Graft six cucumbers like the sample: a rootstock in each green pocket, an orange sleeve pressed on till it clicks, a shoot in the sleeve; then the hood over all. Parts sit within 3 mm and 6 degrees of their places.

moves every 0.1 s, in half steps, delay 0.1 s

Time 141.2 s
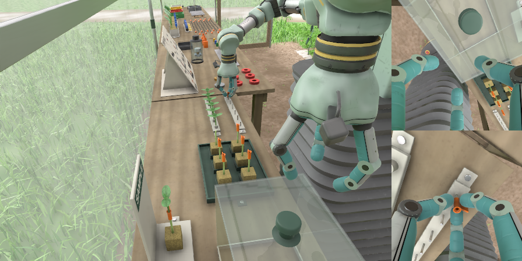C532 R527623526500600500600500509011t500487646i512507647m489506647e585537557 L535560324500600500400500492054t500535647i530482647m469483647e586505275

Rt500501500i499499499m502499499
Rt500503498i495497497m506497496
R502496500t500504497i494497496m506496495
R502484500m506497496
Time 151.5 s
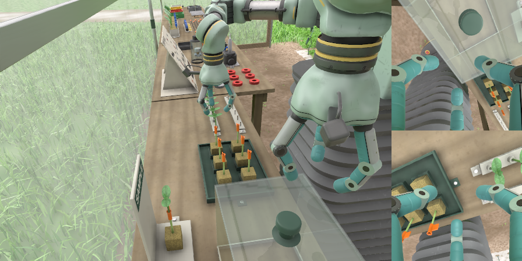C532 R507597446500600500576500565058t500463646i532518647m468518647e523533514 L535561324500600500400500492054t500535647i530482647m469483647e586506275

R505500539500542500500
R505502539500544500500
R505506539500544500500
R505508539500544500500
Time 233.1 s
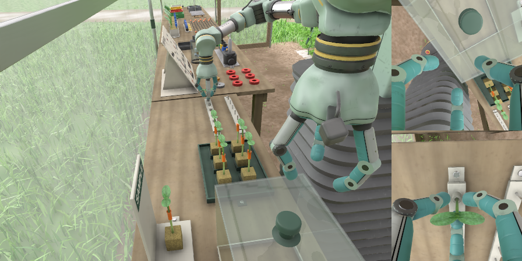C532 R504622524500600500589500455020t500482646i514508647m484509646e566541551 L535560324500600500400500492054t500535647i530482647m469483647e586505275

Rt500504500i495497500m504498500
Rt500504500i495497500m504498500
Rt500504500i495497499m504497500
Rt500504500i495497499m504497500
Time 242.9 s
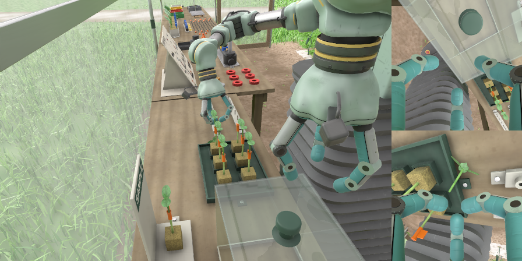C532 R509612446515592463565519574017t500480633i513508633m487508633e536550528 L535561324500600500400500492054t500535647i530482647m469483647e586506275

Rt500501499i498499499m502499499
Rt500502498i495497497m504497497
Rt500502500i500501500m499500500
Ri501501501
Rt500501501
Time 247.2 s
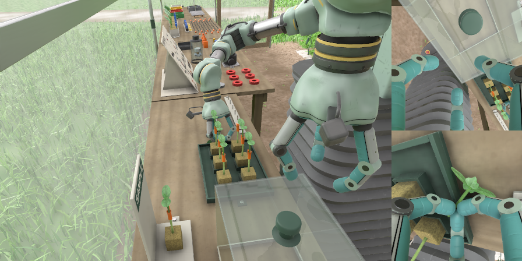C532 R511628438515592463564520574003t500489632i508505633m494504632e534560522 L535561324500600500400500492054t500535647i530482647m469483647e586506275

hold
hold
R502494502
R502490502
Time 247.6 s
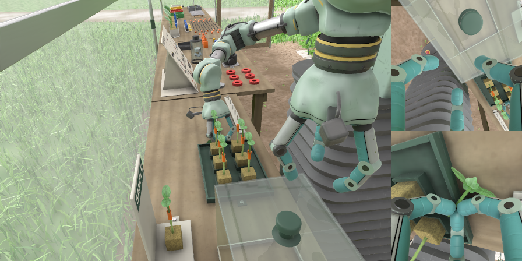C532 R511628438515592463564520574003t500489632i508505633m494504632e534560522 L535561324500600500400500492054t500535647i530482647m469483647e586506275

R499484506i497498498m502498498
R499482508
R499480510
R499480508
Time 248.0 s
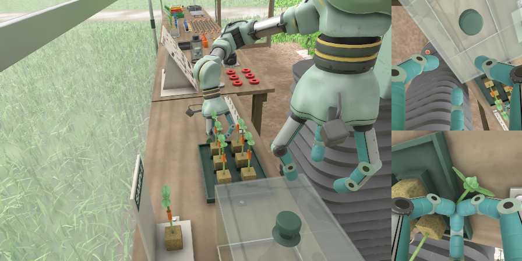C532 R511626439515592463564520574002t500489632i507504632m494504632e534559523 L535561324500600500400500492054t500535647i530482647m469483647e586506275

R497478508
R497478508
R499478510
R499478510
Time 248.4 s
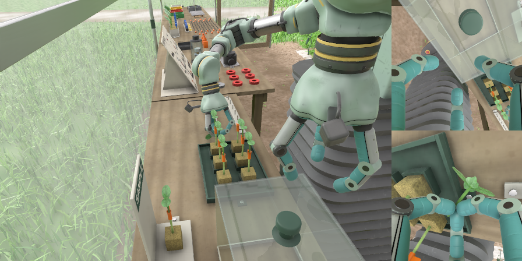C532 R511622441515592463564520574002t500489632i507504632m494504632e534557524 L535561324500600500400500492054t500535647i530482647m469483647e586506275

hold
hold
hold
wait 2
R499482506
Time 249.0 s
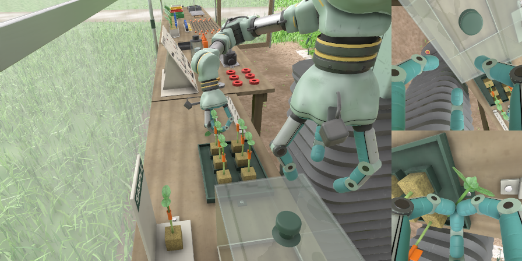C532 R510620442515592463564520574002t500489632i507504632m494504632e535555525 L535561324500600500400500492054t500535647i530482647m469483647e586506275

R499468512
R498458518496496504500
R503462516493492509500
R503468514491490513500
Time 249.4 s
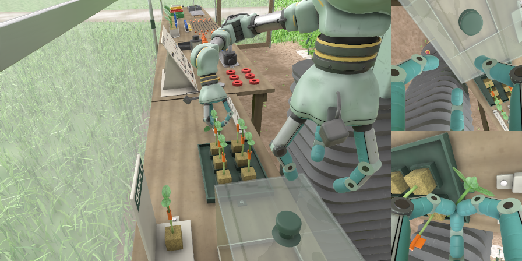C532 R510616443515592462564520574002t500489632i507504632m494504632e535553526 L535561324500600500400500492054t500535647i530482647m469483647e586506275

R503476510489488515500
R503482508489486515500
R505486506489486515500
R505486506489486517500
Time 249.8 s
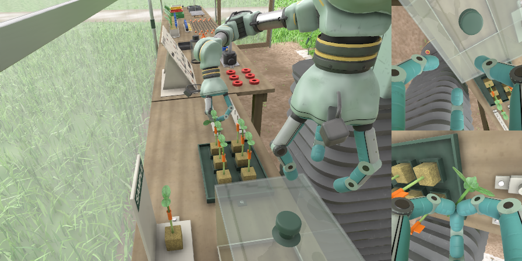C532 R510611445509590457555532577002t500489632i507504632m494504632e539551531 L535560324500600500400500492054t500535647i530482647m469483647e586506275

R505486506489488517500
R505484508489488517500
R507484509489488517500
R507484509489488517500
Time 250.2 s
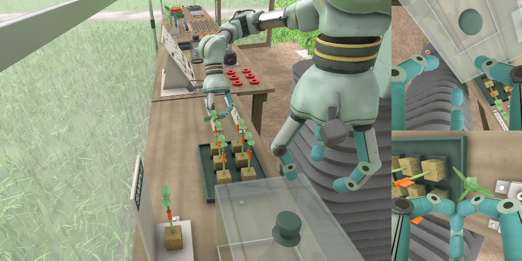C532 R510609446503587451544543579002t500489632i507504632m494504632e544551535 L535561324500600500400500492054t500535647i530482647m469483647e586506275

R507486507488488519500
R507486507490488519500
R508486505491488517500
R507484507491488517500
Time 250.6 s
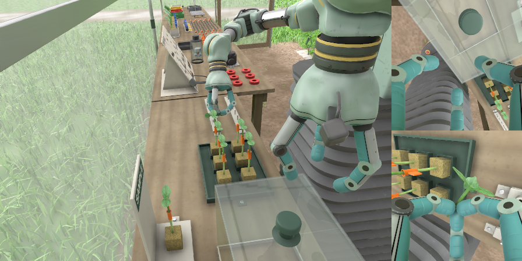C532 R511606447497583445532553578002t500489632i507504632m494504632e549551539 L535560324500600500400500492054t500535647i530482647m469483647e586506275

R507484507490488519500
R509486507490488519500
R509486507492488519500
R509486507492488519500
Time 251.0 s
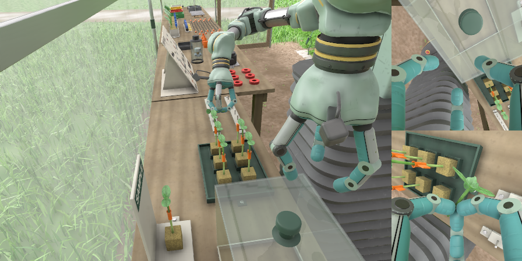C532 R512604448492579440520561577002t500489632i507504632m494504632e554550543 L535561324500600500400500492054t500535647i530482647m469483647e586506275

R509486507492488519500
R510486505492490519500
R508486505492490519500
R507486507492490521500
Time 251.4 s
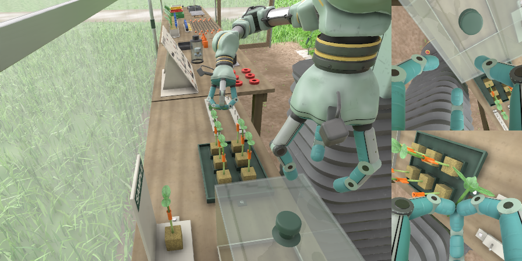C532 R513602449486575435506566575002t500489632i507504632m494504632e559549546 L535560324500600500400500492054t500535647i530482647m469483647e586506275

R509486507492490521500
R509486507492490521500
R510486505492490519500
R510486505492490519500
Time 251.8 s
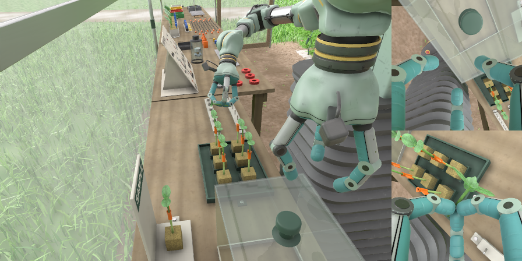C532 R514599450481570431492569572002t500489632i507504632m494504632e564548549 L535560324500600500400500492054t500535647i530482647m469483647e586506275

R510486503494490522500
R510486503494492522500
R510486503494492522500
R510486501494492522500
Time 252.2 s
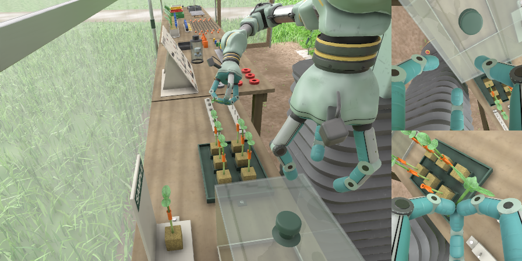C532 R516597451477564427479570568002t500489632i507504632m494504632e568547551 L535560324500600500400500492054t500535647i530482647m469483647e586506275

R512488499494492522500
R514488497494492522500
R514488497494492524500
R512492495494492524500
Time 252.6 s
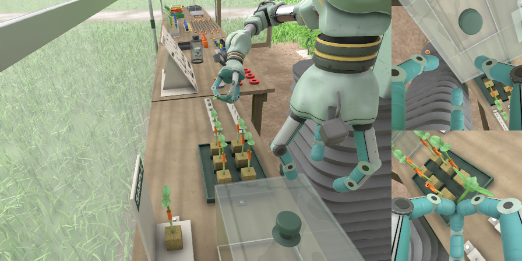C532 R517595451472558423466569564002t500489632i507504632m494504632e573546552 L535560324500600500400500492054t500535647i530482647m469483647e585506275

R513494491496492524500
R513494489496492522500
R513494489496494522500
R513498489496494522500
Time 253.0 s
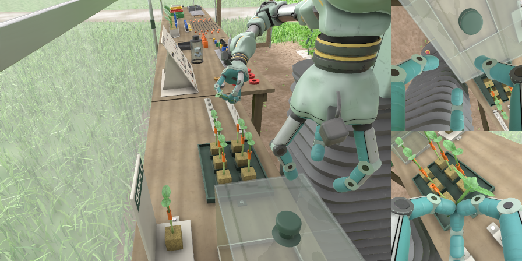C532 R519594449468551420453564560002t500489632i507504632m494504632e575546553 L535560324500600500400500492054t500535647i530482647m469483647e585506275

R513498489496494524500
R511500487496494524500
R511500487496494524500
R511500487496496522500
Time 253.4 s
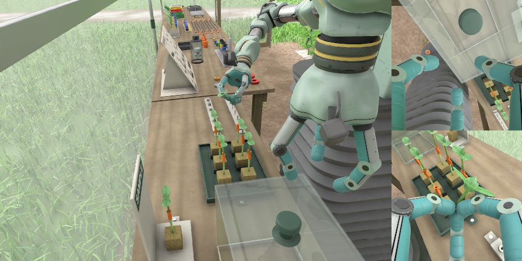C532 R521594447464544418441558557002t500489632i507504632m494504632e577548554 L535560324500600500400500492054t500535647i530482647m469483647e585506275

R511500487496496524500
R511500487496496524500
R511500487496496524500
R511500487498496524500
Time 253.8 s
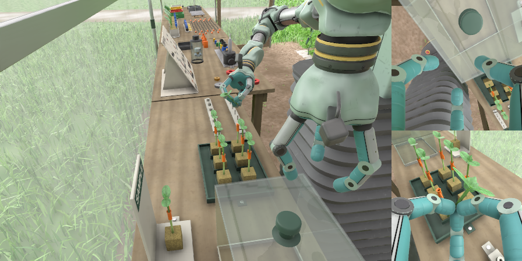C532 R522594445460536416432550553002t500489632i507504632m494504632e578552553 L535560324500600500400500492054t500535647i530482647m469483647e585506275

R511502487498498524500
R511502487498498524500
R511502489496498524500
R509500487496498524500
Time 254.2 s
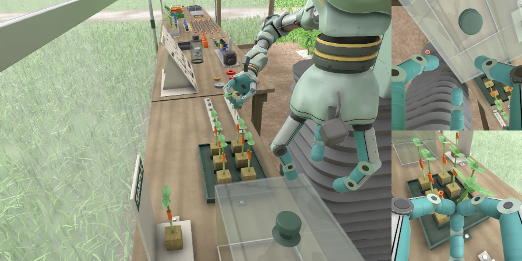C532 R524594442457528414424540551002t500489632i507504632m494504632e582559552 L535560324500600500400500492054t500535647i530482647m469483647e585506275

R509500487498498524500e525550486
R509500487498498524500
R509500487498500524500
R507500487498500524500
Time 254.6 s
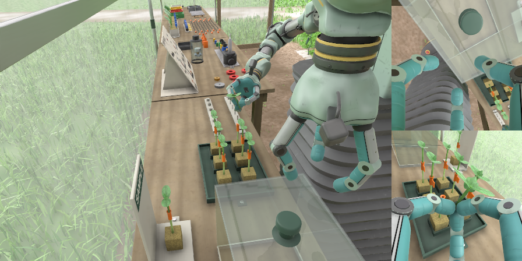C532 R525594440455520413418528550002t500489632i507504632m494504632e587568550 L535561324500600500400500492054t500535647i530482647m469483647e585506275

R507502487498500524500
R505502486498500524500
R505500486498500522500
R505498490499500516500
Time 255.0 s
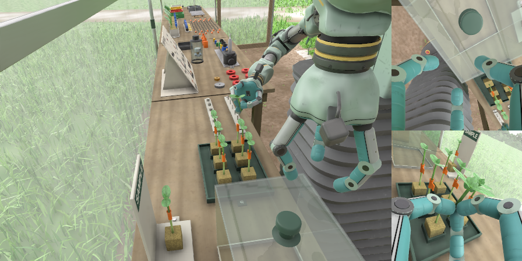C532 R526595437452513413415518549002t500489632i507504632m494504632e591575547 L535560324500600500400500492054t500535647i530482647m469483647e585506275

R504498496
hold
hold
R502500494499500508500
R501500490501502516500
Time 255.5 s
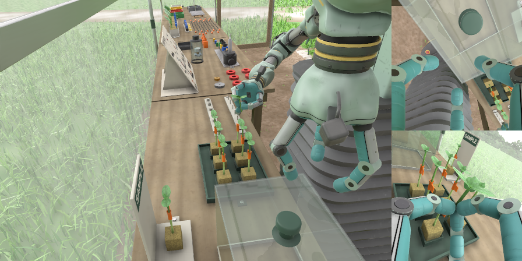C532 R526595436452509413414512549002t500489632i507504632m494504632e593578546 L535560324500600500400500492054t500535647i530482647m469483647e585506275

R501500486500502522500
R501498484500502524500
R498498476498502520500
R491500465499502516500
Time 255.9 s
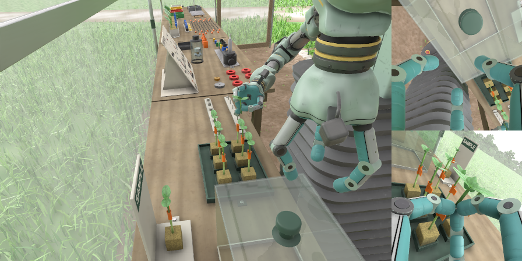C532 R526595434450503413413502550002t500489632i507504632m494504632e595584542 L535561324500600500400500492054t500535647i530482647m469483647e585506275

R483500458
R481498460500500504500
R488496473
hold
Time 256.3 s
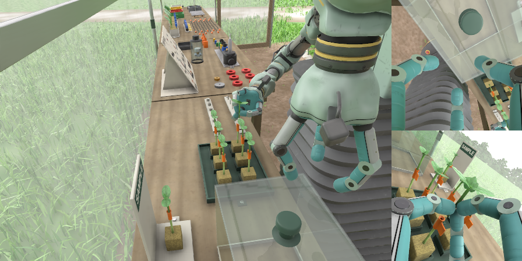C532 R524595428449499414414496551002t500489632i507504632m494504632e592592536 L535560324500600500400500492054t500535647i530482647m469483647e585506275

hold
R502498502
hold
R502500502
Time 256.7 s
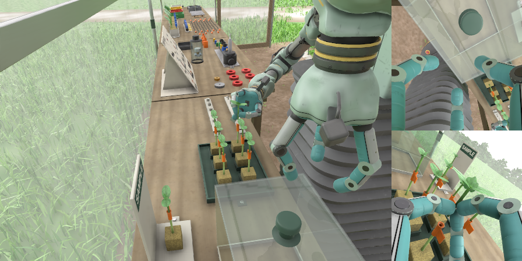C532 R522595425449499414414496551002t500489632i507504632m494504632e591593535 L535561324500600500400500492054t500535647i530482647m469483647e585506275

R504508502
R506516502
R506518501
R504516500
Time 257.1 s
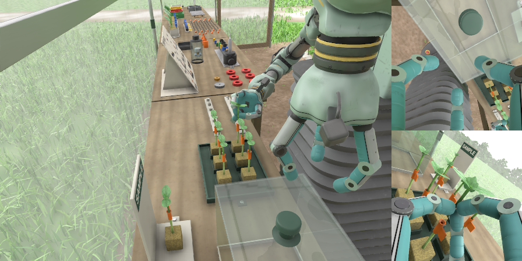C532 R522596426449499414414496551002t500489632i507504632m494504632e592593535 L535561324500600500400500492054t500535647i530482647m469483647e585506275

R502510500
R500508502
R500506502
R502506500
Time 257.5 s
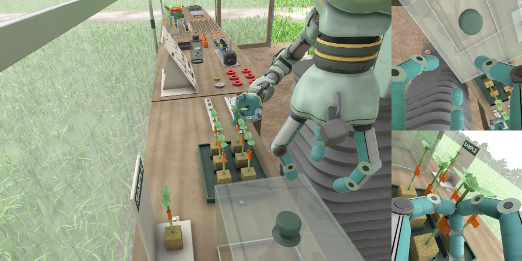C532 R523599426449499414414496551002t500489632i507504632m494504632e592594534 L535561324500600500400500492054t500535647i530482647m469483647e585506275

R504504500
R504504500
R502504502
hold
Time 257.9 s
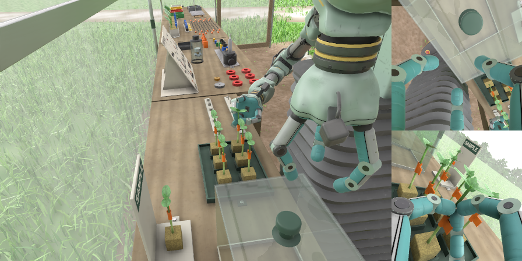C532 R523600426449499414414496551002t500489632i507505632m494504632e592594534 L535561324500600500400500492054t500535647i530482647m469483647e585506275

hold
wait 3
Rt500501500i498499499m501499499
hold
Ri499499499
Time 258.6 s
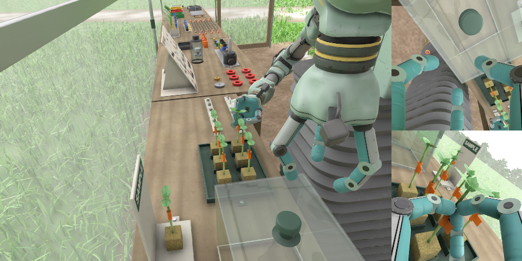C532 R523601426449499414414496551002t500489632i507505633m494504632e592594534 L535561324500600500400500492054t500535647i530482647m469483647e585506275

Rm500499499
hold
hold
Rt500500499i500499499m499500500
